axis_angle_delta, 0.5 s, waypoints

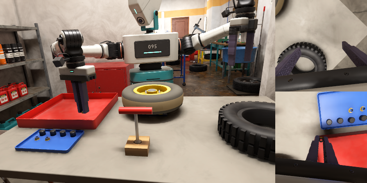R 529 -337 947, -1 0 -100, -49 -87 0, 13. L 463 316 1078, 0 1 -100, -53 85 0, 128. Base. Camera 1179 -169 1197, -95 6 -29, 8 99 -6

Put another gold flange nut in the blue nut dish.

right position: 4.8 -8.9 -5.3; rotation: -0.02 -0.02 -1.00 19.9; gripper: 0.7
left position: 0.0 0.0 0.0
base: 0.0 0.0 0.0
